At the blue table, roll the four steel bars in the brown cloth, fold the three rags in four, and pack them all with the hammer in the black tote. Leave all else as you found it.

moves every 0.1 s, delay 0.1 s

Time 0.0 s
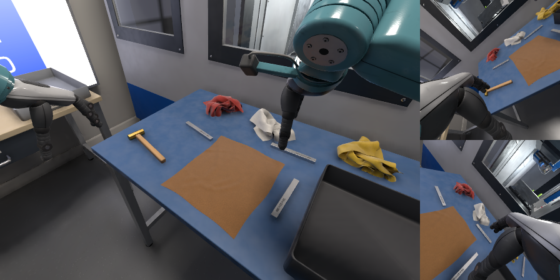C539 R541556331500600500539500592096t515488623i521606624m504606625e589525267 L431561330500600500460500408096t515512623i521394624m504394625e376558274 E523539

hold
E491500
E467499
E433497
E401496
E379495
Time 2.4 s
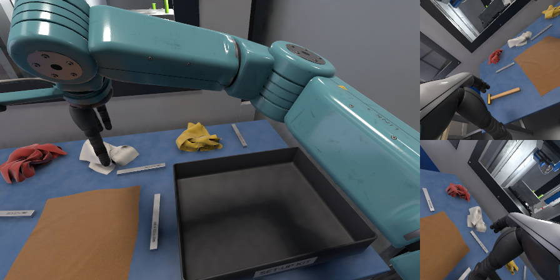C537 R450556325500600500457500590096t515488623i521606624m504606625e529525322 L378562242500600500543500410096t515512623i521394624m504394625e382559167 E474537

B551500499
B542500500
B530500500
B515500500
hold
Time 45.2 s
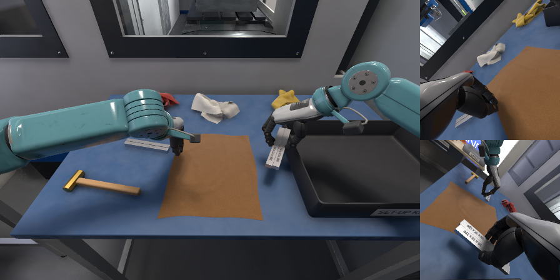C543 R548587342499600501413498550026t515525624i521566625m505566624e615553276 L483597343500600500495500400000t515459624i521448626m504448625e413551294 E500543

R505492494500515500500e511492490 L532504478500497500500t503477489i498517492m501508496
R505493494500514500500t502526492 L529505480500497500500t503486494i500512495m500504498
R504493495500514500500 L525507483499498500500t502495498i502506498m499500500
R503494496500513500500 L520510487499498500500t500501500i500501500m500498501
R502496497500512500500 L515513490
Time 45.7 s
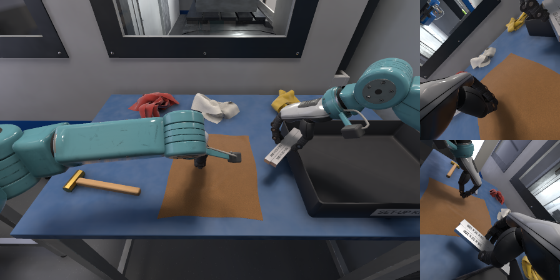C543 R551584339499600501430498571026t515524624i521565625m505566624e619550272 L498600333500600500500500400000t515456623i522449626m504450624e426555298 E500543

R501497497500510500500 L510514493e509505501
R500498497500509501500 L506514495m500501500
R500498498500507501500 L503512497m500501500
R500499498500506500500 L502509498i499502499
R499499499500504499500 L501506500t501498499
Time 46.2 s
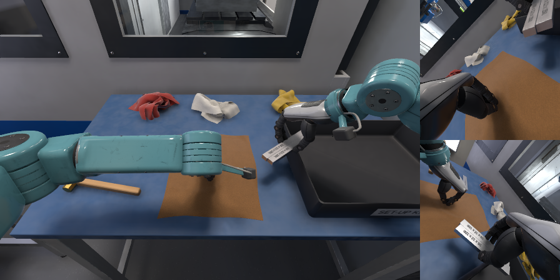C543 R551583338498600502443498582026t515524624i521565625m505566624e620550271 L502607329500600499501499400000t514458624i522448626m504449625e429558298 E500543

R499499499500503500500 L500504500
Li500502499
hold
hold
hold
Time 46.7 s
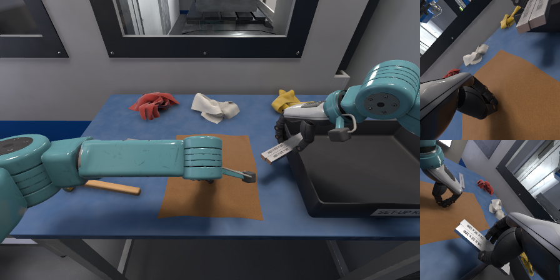C543 R551584337499600502446498584026t515524624i521565625m505566624e620550271 L502608329500600499501499400000t515458623i521449625m504449625e429559297 E500543

hold
hold
hold
hold
hold
hold
hold
hold
hold
Li499503499
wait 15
Rm500490496
hold
hold
L499497500t500502500i500498500m500496500
R499498499500501500500 L497493501t500512501i501487502m500488501
R498498499500502500500 L493487503501500500500t500522501i501481501m500478501
R496499499500503499500 L490484505501501500500t500521501i500480500m500483500
R493500498500504499500 L486482507i500486499m500487500
